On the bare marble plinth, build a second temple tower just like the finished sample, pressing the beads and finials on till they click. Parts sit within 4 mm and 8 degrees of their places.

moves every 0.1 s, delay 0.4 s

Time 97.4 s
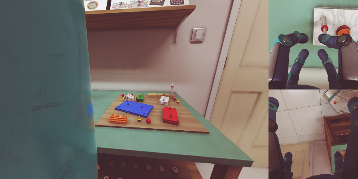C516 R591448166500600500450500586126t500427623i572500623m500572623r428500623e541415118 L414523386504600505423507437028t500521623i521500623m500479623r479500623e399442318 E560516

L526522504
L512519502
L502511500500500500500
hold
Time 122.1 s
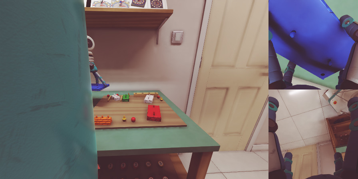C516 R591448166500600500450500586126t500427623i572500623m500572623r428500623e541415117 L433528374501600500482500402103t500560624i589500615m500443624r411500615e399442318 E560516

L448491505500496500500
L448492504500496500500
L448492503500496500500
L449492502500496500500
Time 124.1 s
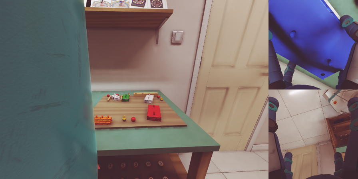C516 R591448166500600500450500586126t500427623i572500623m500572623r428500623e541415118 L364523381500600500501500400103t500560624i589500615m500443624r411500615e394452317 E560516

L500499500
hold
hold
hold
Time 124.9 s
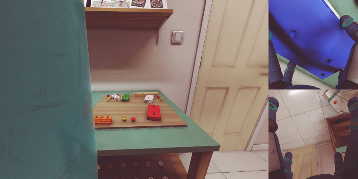C516 R591448166500600500450500586126t500427623i572500623m500572623r428500623e542415118 L364523381500600500501500400103t500560624i589500615m500443624r411500615e394452317 E560516

L500504499
L500504500
L500505500
L500505500
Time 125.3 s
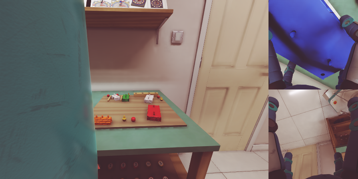C516 R591448166500600500450500586126t500427623i572500623m500572623r428500623e542415118 L364525380500600501501501400103t500560624i589500615m500443624r411500615e393452316 E560516

L500504500
L500504500
L500504500
L500505500
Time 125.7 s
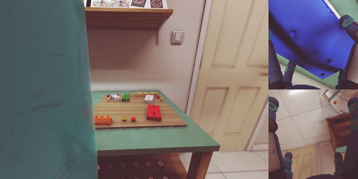C516 R591448166500600500450500586126t500427623i572500623m500572623r428500623e542415118 L364527380499600501500501400103t500560624i589500615m500443624r411500615e393453316 E560516

L500505500
L500504500
L500504500
L500504500
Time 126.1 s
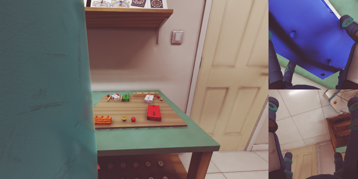C516 R591448166500600500450500586126t500427623i572500623m500572623r428500623e542415118 L364530380499600501500501400103t500560624i589500615m500443624r411500615e393454317 E560516

L500504499
L500505499
L500504500
L500499500
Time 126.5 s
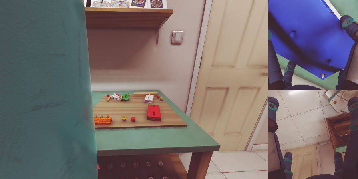C516 R591448166500600500450500586126t500427623i572500623m500572623r428500623e542415118 L364532380499600501500501400103t500560624i589500615m500443624r411500615e393455317 E560516

hold
hold
hold
hold
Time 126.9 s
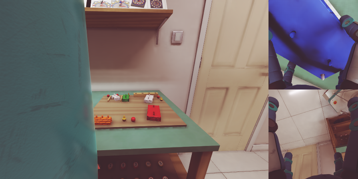C516 R591448166500600501450500586126t500427623i572500623m500572623r428500623e541415118 L364533380499600501500501400103t500560623i589500615m500443624r411500614e393456318 E560516

hold
L500499500t500478500i496500503m500531497r504500503
Lt500492501i498500501m500512501r502500501
Lt500501500i499500500m500499500r501500500
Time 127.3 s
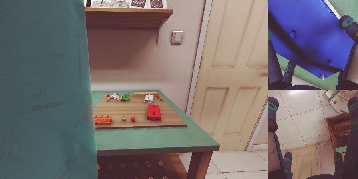C516 R591448166500600500450500586126t500427623i572500623m500572623r428500623e541415118 L364533380499600501500501400103t500560623i589500615m500443624r411500614e393456318 E560516

Lt500502500i500500499m500498500r501500500
Lt500502500i500500501m500498500
L500498500t500503500i501500499m500497500r501500501
Lt500507500i503500499m500489500r500500501
Lt500508500i504500497r496500497
L500496500i505500496m500493500r495500496
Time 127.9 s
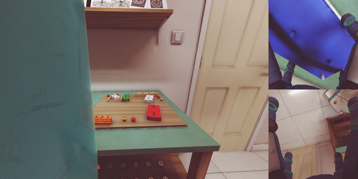C516 R591448166500600500450500586126t500427623i572500623m500572623r428500623e541415118 L364533380499600501500501400110t500563623i590500614m500439623r411500614e393456317 E560516

L500492500t500502500i504500497m500499500r496500496
L500485500r495500496
L503480500500502500500t500499500
L513480501500507500500i501500499
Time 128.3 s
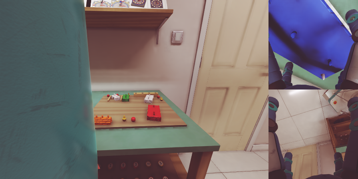C516 R591448166500600500450500586126t500427623i572500623m500572623r428500623e541415118 L364533380499600501500501400126t500570623i592500612m500429623r408500613e393456317 E560516

L524482502500513500500
L531487502500516500500
L534492502500516499500
L535497502500516499500
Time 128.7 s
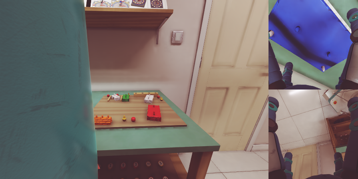C516 R591448166500600500450500586126t500427623i572500623m500572623r428500623e542415118 L367525380499600501496501400126t500571623i596500609m500430624r405500610e393452315 E560516

L532500502500515500500
L521507502500511500500
L509512501500506499500e503499505
L502509500500503499500
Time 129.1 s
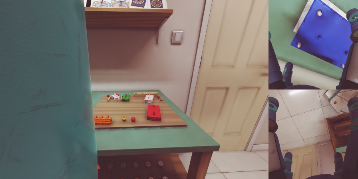C516 R591448166500600500450500586126t500427623i572500623m500572623r428500623e541415118 L381522381500600501472501404126t500571623i595500610m500430624r404500609e394447313 E560516

hold
hold
hold
hold
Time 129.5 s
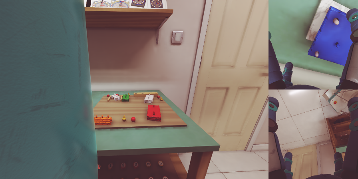C516 R591448166500600500450500586126t500427623i572500623m500572623r428500623e542415117 L386526382500600501461501408126t500571623i595500610m500430624r404500609e395447314 E560516

Li498500501r503500502
Lt500501500i491500507m500499500r510500507
Lt500502500i483500511m500498500r517500512
Li482500510r518500510
Li487500506r512500506
Li494500502r506500502
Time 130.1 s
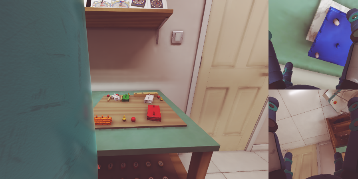C516 R591448166500600500450500586126t500427623i572500623m500572623r428500623e541415118 L386526382500600501461501408126t500571623i591500613m500429624r409500613e394447314 E560516

Li500500499r501500499
Li503500498r498500498
L501497500t500496500i500500497m500504500r501500497
L502489500500501500500t500488500i492500497m500512500r508500497
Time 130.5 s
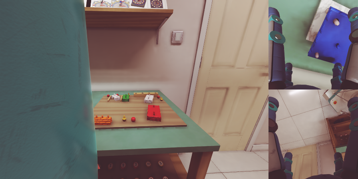C516 R591448166500600500450500586126t500427623i572500623m500572623r428500623e541415118 L386526382500600501461501408126t500573623i570500626m500427624r429500625e394447314 E560516

L507482500501503500500t500488500
L522484502501508500500t500490499m500510499r505500497
L538491503501514501500t500493500i492500499m500509499r508500499
L548498504501517501500t500494500i490500500m500510500r511500500
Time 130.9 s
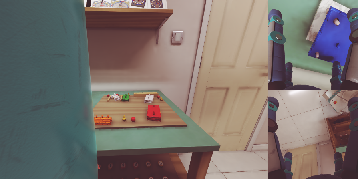C516 R591448166500600500450500586126t500427623i572500623m500572623r428500623e542415117 L387524382500600501461501408122t500568624i566500626m500432624r435500626e395446314 E560516

L550503503501518500500t500494500i489500500m500511500r512500500
L551505503501518500500t500494500i489500500m500512500r511500500
L551505504502519500500t500493500i489500500m500511500r511500500
L551505504502519500500t500493500i489500500m500512500r512500500
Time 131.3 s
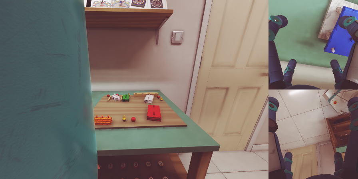C516 R591448166500600500450500586126t500427623i572500623m500572623r428500623e541415118 L401520383500600503445502417097t500556623i555500624m500445623r445500623e396443313 E560516

L550505504501518501500t500493500i488500500m500512500r512500500
L550505504501518501500t500492500i488500500m500512500r512500500
L550505504501519501500t500491500i488500500m500513500r512500500
L551505504502519501500t500488500i487500500m500513500r513500500
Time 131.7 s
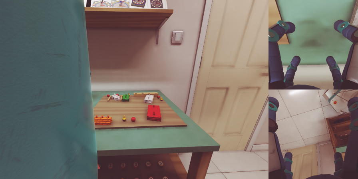C516 R591448166500600500450500586126t500427623i572500623m500572623r428500623e541415118 L423523385500600505424504435077t500548623i543500624m500458623r458500623e399444319 E560516

L551505503502518501500t500488500i487500500m500512500r512500500
L550505503501518501500t500488500i494500500m500506500r506500500
L550505504501519501500t500487499i494500499m500504499r505500499
L551505505501519501500t500497499i494500498m500506498r506500498
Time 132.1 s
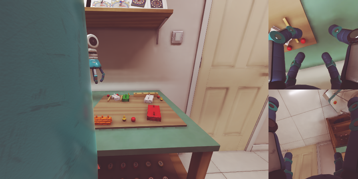C516 R591448166500600500450500586126t500427623i572500623m500572623r428500623e541415117 L445525387500600507409503459052t500538623i529500624m500472624r472500624e405446329 E560516

L551504504501518501500t500492496i483500493m500516493r516500493
L550504504502518501500t500497500i499500500m500501500r501500500
L550505504502518501500t500491498i491500496m500509496r509500496
L551505504501518502500t500502502i507500503m500492503r493500503
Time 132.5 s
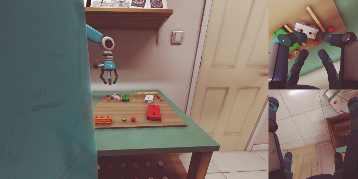C516 R591448166500600500450500586126t500427623i572500623m500572623r428500623e541415117 L465528388500600508402502482032t500524623i522500623m500479623r479500623e412449338 E560516

L551505504501519502500t500499500i499500500m500499500r500500501
L551504504502519502500t500502502i507500503m500493503r493500503e540513517
L550504504502518502500
L551504503502518502500t500500501
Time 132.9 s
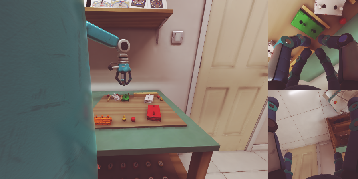C516 R591448166500600500450500586126t500427623i572500623m500572623r428500623e541415117 L490531390500600509401499512017t500518621i513500620m500488620r487500620e429457351 E560516

L551506503501519502500
L551505504501519502500
L550504504501518502500m500499500
L549505504502517502500
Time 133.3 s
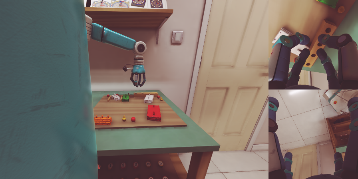C516 R591448166500600501450500586126t500427623i572500623m500572623r428500623e541415117 L512533392499599512408495539025t500520623i519500623m500481623r481500623e448463358 E560516

L545508503502516502500e547513495
L530513502501512501500e534509495
L514515501501507501500e516509496
L503510500e506507499
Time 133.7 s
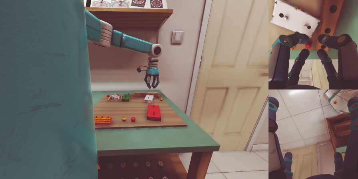C516 R591448166500600500450500586126t500427623i572500623m500572623r428500623e541415117 L533536394499599513422491562026t500520623i519500623m500481623r481500623e469470359 E560516

L500503500
hold
hold
L499492499
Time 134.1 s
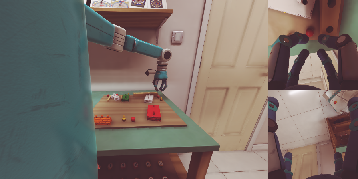C516 R591448166500600500450500586126t500427623i572500623m500572623r428500623e541415117 L542542394499599514431489571026t500520623i519500623m500480623r481500623e479474357 E560516

L499487499
L499495499
L499508499500501500500
L499509500
